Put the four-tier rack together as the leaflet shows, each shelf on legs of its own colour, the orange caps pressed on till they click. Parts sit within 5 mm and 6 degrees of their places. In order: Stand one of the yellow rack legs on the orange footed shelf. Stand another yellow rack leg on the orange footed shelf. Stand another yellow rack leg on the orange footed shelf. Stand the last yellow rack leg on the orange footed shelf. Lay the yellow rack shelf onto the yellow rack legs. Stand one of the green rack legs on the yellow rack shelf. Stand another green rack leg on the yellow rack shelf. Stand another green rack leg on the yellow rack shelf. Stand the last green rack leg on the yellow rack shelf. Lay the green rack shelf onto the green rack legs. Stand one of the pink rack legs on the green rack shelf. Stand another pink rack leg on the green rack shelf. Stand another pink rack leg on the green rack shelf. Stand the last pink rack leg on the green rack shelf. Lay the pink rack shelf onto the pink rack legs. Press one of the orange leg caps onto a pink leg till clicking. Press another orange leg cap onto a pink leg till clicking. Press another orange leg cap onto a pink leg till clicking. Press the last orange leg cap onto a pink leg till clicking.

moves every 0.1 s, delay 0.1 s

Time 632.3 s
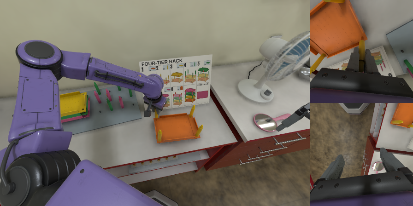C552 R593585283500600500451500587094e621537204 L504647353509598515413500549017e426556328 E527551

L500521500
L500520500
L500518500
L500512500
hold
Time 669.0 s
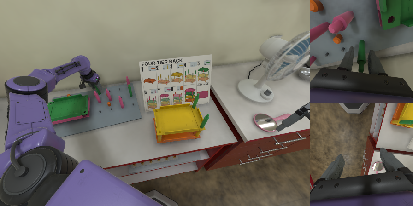C552 R593585283500600500451500587094e621537204 L407661408504598517403499526038e405578320 E527551

hold
hold
hold
L500498500
L500493500
L500485500
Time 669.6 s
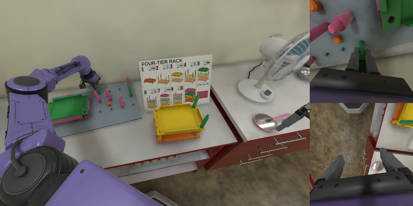C552 R593585283500600500451500587094e621537204 L407661408504598517403499526017e405578320 E527551

L502472500
L507461499
L523460497500502500500
L542465495500504500500
L557475493500506500500
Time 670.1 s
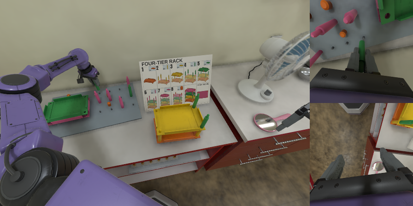C552 R593585283500600500451500587094e621537204 L409651408504598517403499526017e402574317 E527551

L564482490500507500500
L567487487499507500500e504495502
L567488484499507499500
L566488480499507499500
L564488477500507499500
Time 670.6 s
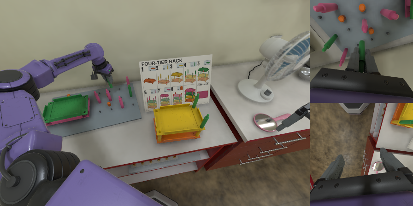C552 R593585283500600500451500587094e621537204 L436641404505598517406499535017e402571318 E527551

L563487473500508500500
L562487470500508500500
L559487466499508500500e508493505
L557487463499508500500e508494505
L554487459499508499500
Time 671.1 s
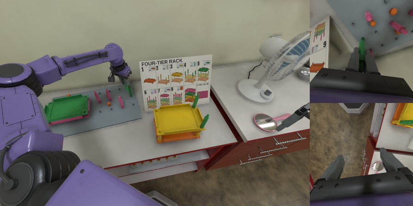C552 R593585283500600500451500587094e621537204 L463636393507598516411499545017e406567320 E527551

L552487456500508499500
L549487452500508500500
L545487449500508500500
L542487446499508500500e507491503
L539488443499507500500e507492503
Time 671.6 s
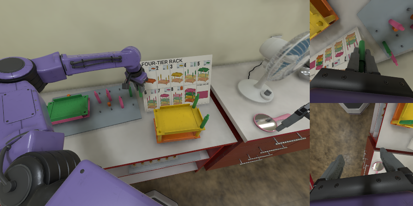C552 R593585283500600500451500587094e621537204 L485631374509598516417499555017e409563322 E527551

L535489441499507500500
L532491439499507500500
L529493438499507499500
L526496436499507500500
L523497436499507500500e514489505
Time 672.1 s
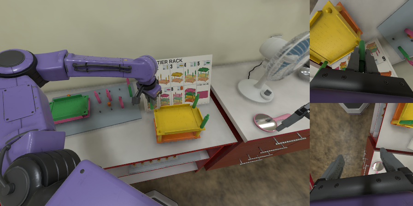C552 R593585283500600500451500587094e621537204 L500626349511598514423499564017e413559323 E527551

L519498438499507500500e516490505
L514498450
L510499464500504499500
L505499480
L502500491
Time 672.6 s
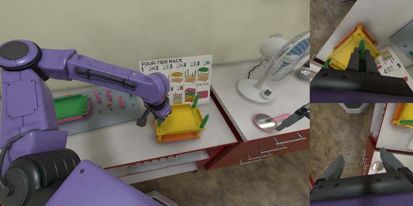C552 R593585283500600500451500587094e621537204 L507625327512598513428499569017e419554325 E527551

hold
hold
hold
hold
L501505500499500501500
L501511499
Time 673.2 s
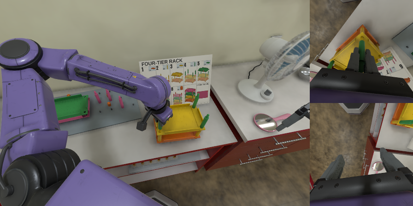C552 R593585283500600500451500587094e621537204 L508625323513598513429500571017e420553325 E527551

L501517499
L501521500
L500520500
L500518499
L500511499e500508503
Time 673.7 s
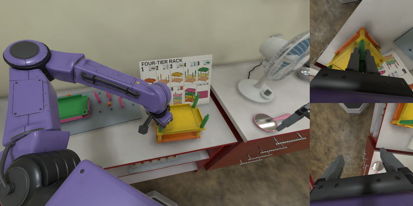C552 R593585283500600500451500587094e621537204 L508633323511599512429500571017e422555327 E527551

hold
L500502500
hold
hold
L500501500500500500521
hold
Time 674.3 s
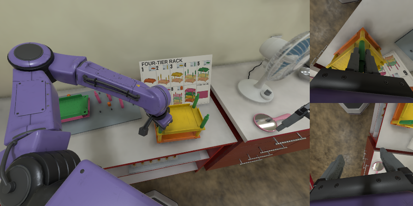C552 R593585283500600500451500587094e621537204 L509634323512599512429500571017e422557328 E527551

hold
hold
L500499500
L500492500
L500481500
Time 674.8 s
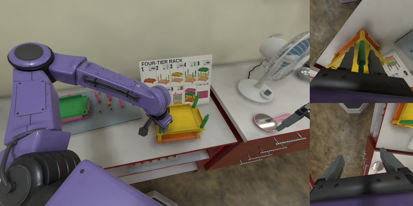C552 R593585283500600500451500587094e621537204 L509635323512599512429500571038e422557327 E527551

L500463501
L500449503
L500444515500502500500e490485490
L500448529500504500500
L499462547499507500500
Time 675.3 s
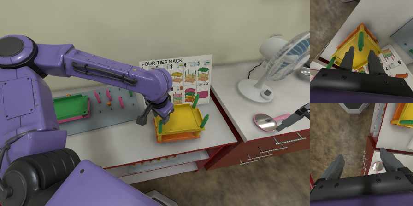C552 R593585283500600500451500587094e621537204 L509617326512598512430500572038e419551324 E527551

L496478560499509500500
L492489568500510500500
L488494569501510500500e498513504
L483495568501510500500e499513504
L478495566501511500500e499513504
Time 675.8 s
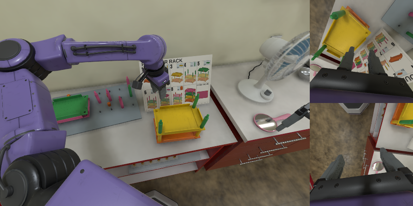C552 R593585283500600500451500587094e621537204 L506609351514599510440501580038e417553323 E527551

L472495565501511500500e499511503
L468495563501511500500e498510502
L462496559501511500500e498509502
L458497556501511500500e498510502
L454500552501511500500
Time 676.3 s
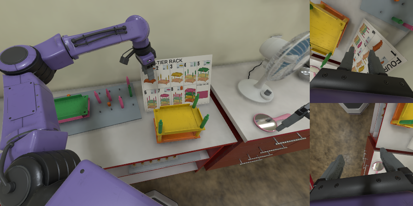C552 R593585283500600500451500587094e621537204 L493607378515599507454501589038e417558325 E527551

L452507548501510500500
L456524539501509501500
L462542530501507501500
L467555523501506501500
L470561520501505500500e495524501
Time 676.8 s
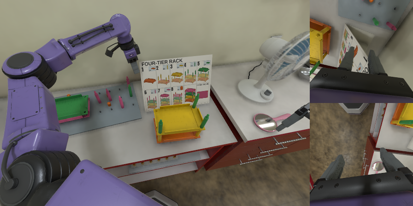C552 R593585283500600500451500587094e621537204 L477613394516599505466501594038e416563326 E527551

L472562517501504500500e497525502
L473559515501504500500e499523502
L477548512e501518503
L483535509501502500500
L491520505
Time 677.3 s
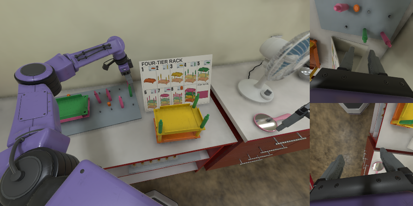C552 R593585283500600500451500587094e621537204 L464639402517599504473500596038e415572326 E527551

hold
hold
hold
hold
hold
L499506499
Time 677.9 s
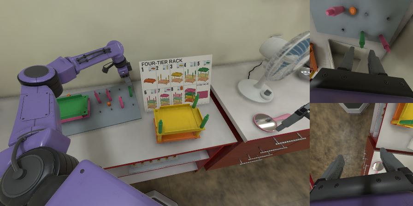C552 R593585283500600500451500587094e621537204 L463642403517598505473500596038e415574327 E527551

L499514499499501500500
L499527499
L500537500
L499541500
L499537500
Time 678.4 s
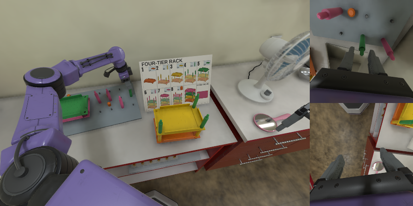C552 R593585283500600500451500587094e621537204 L462652403517599504474501597038e417576327 E527551

L499527500
L500518499
L500509500
hold
L500501500
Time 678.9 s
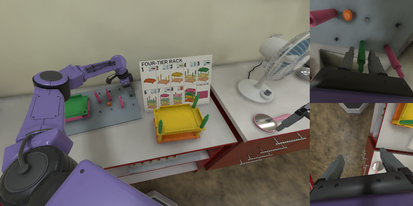C552 R593585283500600500451500587094e621537204 L462661402517599504474501597038e419580328 E527551

L500500500500500500462
hold
L500500500
hold
L500499500
L500493500
L500485500e496497499
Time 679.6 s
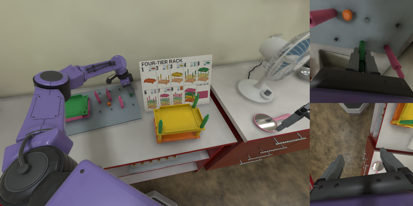C552 R593585283500600500451500587094e621537204 L462661403517598504474501597017e419580329 E527551

L501471499e491491495
L502459496e488487495
L510449489e486481492
L517446479e484481491
L525446470
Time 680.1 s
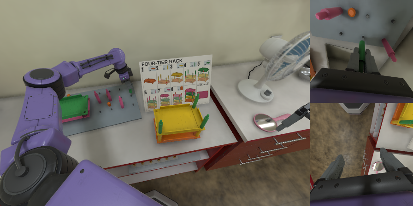C552 R593585283500600500451500587094e621537204 L463649401517598504474500597017e415576327 E527551

L529450464
L534459458
L538469454
L542481450
L544489447e501494500
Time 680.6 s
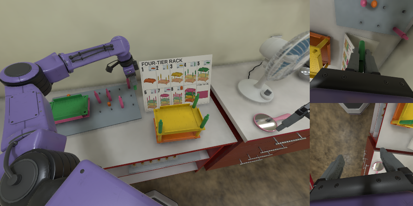C552 R593585283500600500451500587094e621537204 L476629387517598505474500597017e409568323 E527551

L545495445e504496502
L545496445e507496504
L545497446e512492506
L542497449e516492508
L534498459e514493507
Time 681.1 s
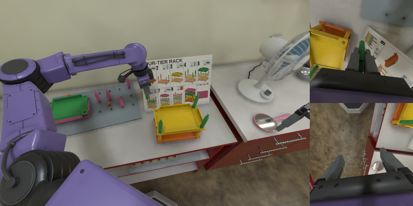C552 R593585283500600500451500587094e621537204 L494626364517599505474500597017e411566323 E527551

L525498470e512496506
L514499483e509497504
hold
L501500498500500500500
hold
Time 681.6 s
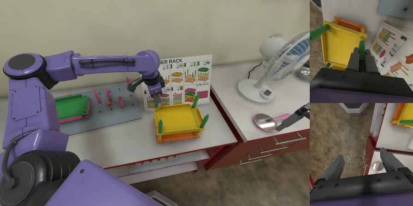C552 R593585283500600500451500587094e621537204 L504625352517599504474500597017e415564326 E527551

hold
L500505500
L500511500
L500518500
L499521500
L499521500
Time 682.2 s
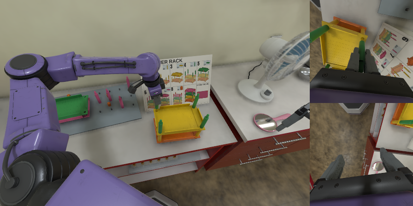C552 R593585283500600500451500587094e621537204 L505628352516599504474500597017e416564326 E527551

L500518500
L500511500
hold
hold
hold
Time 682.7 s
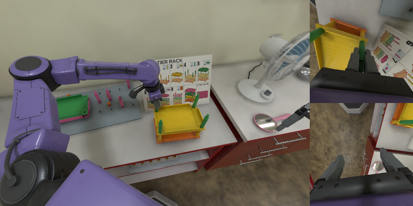C552 R593585283500600500451500587094e621537204 L504634352517599504474500597017e416566326 E527551

L500502500500500500500
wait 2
L500502500500500500521
hold
L500501500
hold
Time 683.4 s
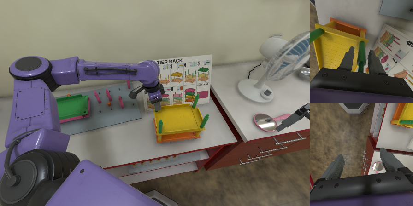C552 R593585283500600500451500587094e621537204 L505635352517598504474500597038e416566326 E527551

L500495499
L500488500
L499474500
L498457500e496489496
L488453500
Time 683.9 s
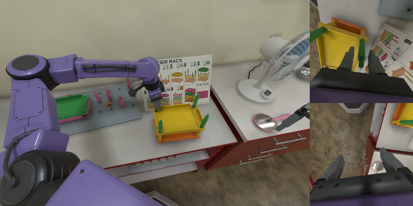C552 R593585283500600500451500587094e621537204 L504631352517598504474500597038e416565326 E527551

L470462500500500501500
L452482499499500502500
L440500499499500503500
L435513499499500503500
L433519499499500503500
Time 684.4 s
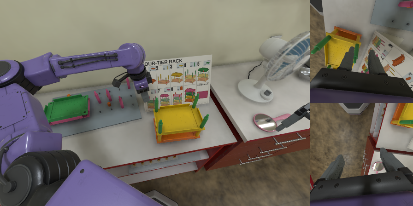C552 R593585283500600500451500587094e621537204 L488619352515599504474500596038e405564319 E527551

L433521499499500503500
L433522499499500504500
L434521499
L433521499499499504500
L433521499
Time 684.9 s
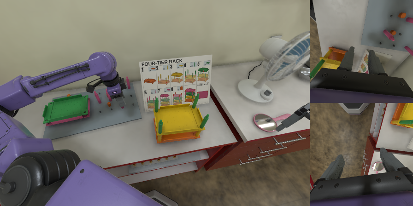C552 R593585283500600500451500587094e621537204 L463627352512599504474500596038e388575302 E527551

L433522499499500504500
L433522499499500503500
L433522499499500503500
L432521499499500504500e491512464
L432521499499500504500
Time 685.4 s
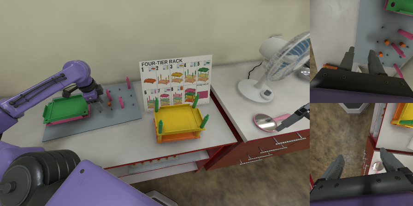C552 R593585283500600500451500587094e621537204 L432637352508600503473500596038e380585283 E527551

L432521499499499504500
L433521499499499503500
L433521499499499503500
L433521499499500503500
L434521499499500503500e501511487
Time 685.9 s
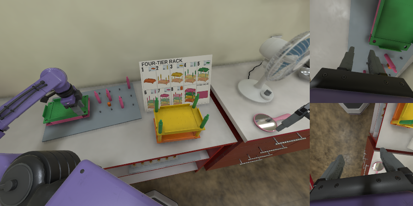C552 R593585283500600500451500587094e621537204 L404645352504600501472500596038e378589271 E527551

L435520499500500503500
L443517499500500503500
L456513499500500503500
L472508500
hold
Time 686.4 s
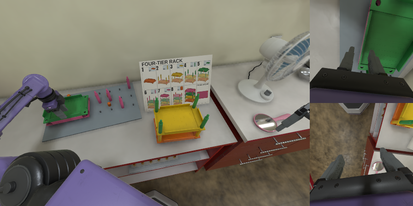C552 R593585283500600500451500587094e621537204 L380653351501600500473500596038e379593267 E527551

hold
L499500500
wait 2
L500505500500499500500
L501510501
L501517501
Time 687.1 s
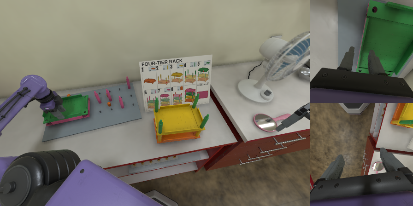C552 R593585283500600500451500587094e621537204 L378654351500600500472500596038e379593267 E527551

L500520501
L500519500
L500514500e501505501
L500508500e501505500
hold
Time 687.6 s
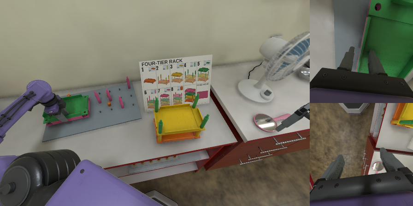C552 R593585283500600500451500587094e621537204 L378661351500600500472500596038e379594268 E527551

hold
L500500500500500500462
hold
hold
hold
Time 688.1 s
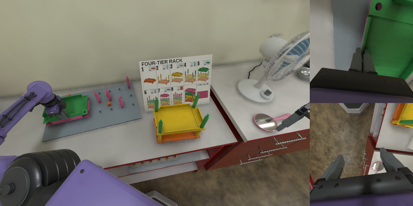C552 R593585283500600500451500587094e621537204 L378662351500600500472500596004e379594268 E527551

L500498500
L501491500
L503481499
L512467499
L522455498
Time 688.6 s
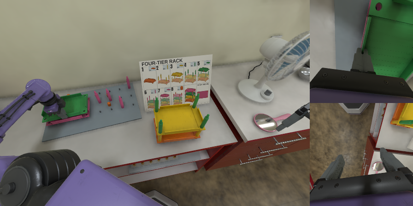C552 R593585283500600500451500587094e621537204 L378658351500600500472500596004e379594268 E527551

L536450497500501500500
L547453496e498489502
L557461495499502500500e499491507
L562469495e499490511
L565475494500502500500
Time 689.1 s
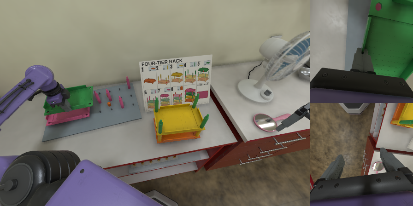C552 R593585283500600500451500587094e621537204 L396640350500600500473500596004e378590268 E527551

L567477493500502500500
L568478492500502499500
L568479491500502499500
L567479490500502499500
L567479490500502500500
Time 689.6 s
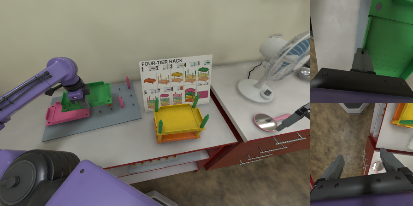C552 R593585283500600500451500587094e621537204 L424630347500600500475500597004e378584276 E527551

L568479489500502500500
L568479488500502500500
L567479487500502499500
L567478487500502499500
L567479487500502499500
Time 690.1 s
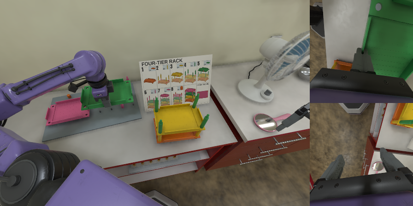C552 R593585283500600500451500587094e621537204 L452621343499600500478500598004e383578293 E527551

L567480486500502499500
L568484486500502499500
L568488485500502499500
L569493484500502500500
L569497483
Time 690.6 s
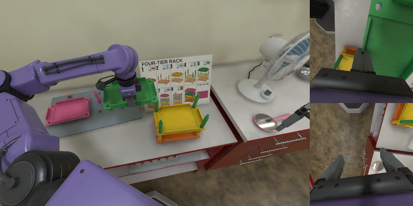C552 R593585283500600500451500587094e621537204 L477615338500600499480500598004e398569313 E527551

L569499482501502499500e559485536
L569500482
L569500481501502499500
L568499481500502499500e566487520
L567499480500502499500e566491515
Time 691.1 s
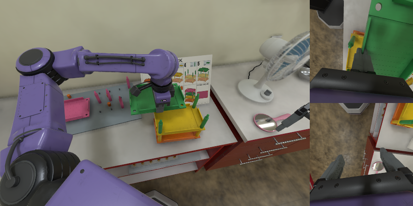C552 R593585283500600500451500587094e621537204 L506614331499600500483500599004e423562329 E527551

L564500480e562495510
L552500483501501499500
L538500488501501499500
L521500493
hold
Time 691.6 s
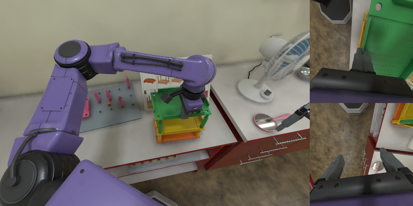C552 R593585283500600500451500587094e620537204 L531614323499600500486500599004e447558333 E527551

L502500500
hold
hold
hold
L501505500501501500500
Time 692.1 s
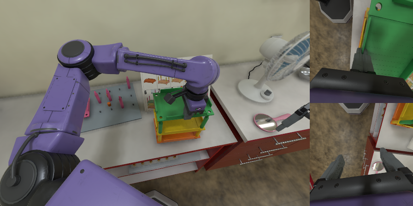C552 R593585283500600500451500587094e621537204 L533615323500600500486500599004e450558333 E527551

L501510500501501499500
L501516500
L500519501
L500519500e500514503
L500517500e501511502
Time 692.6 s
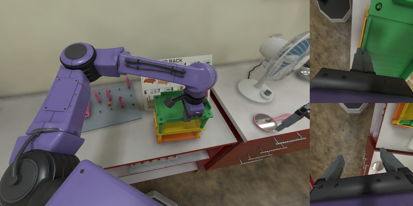C552 R593585283500600500451500587094e621537204 L533620323501600500487500599004e450560333 E527551

L500511500e502507501
Le501502500
hold
hold
hold
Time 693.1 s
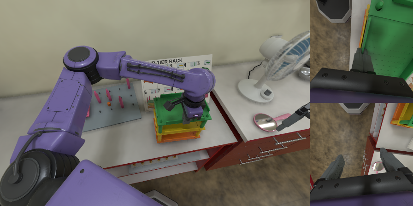C552 R593585283500600500451500587094e621537204 L533624323500600500486500599004e450563334 E527551

L500501500500500500535
hold
hold
hold
L499495500
L499487501
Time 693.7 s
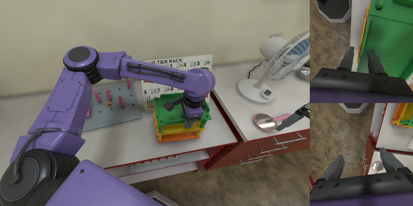C552 R593585283500600500451500587094e621537204 L533624323500600500486500599039e450563334 E527551

L493477505500498499500
L482467512500495500500e479486497
L468469521500490500500e466486495
L455480530500486500500e455494494
L447494536500483500500e447502492
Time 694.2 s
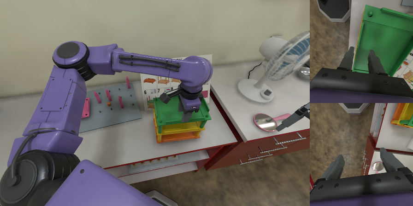C552 R593585283500600500451500587094e620537204 L528615326501600501482499598039e444559333 E527551

L442502539500482501500e446508490
L441505539500481501500e447511487
L441506539500481501500
L442508539500481501500
L443513538500481501500
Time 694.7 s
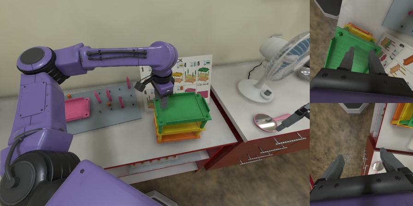C552 R593585283500600500451500587094e621537204 L505614342501600501457500590039e422561328 E527551

L444519538500482500500
L446526537500483500500e466520482
L447531536499483501500
L448533534500484501500
L448534534500484501500
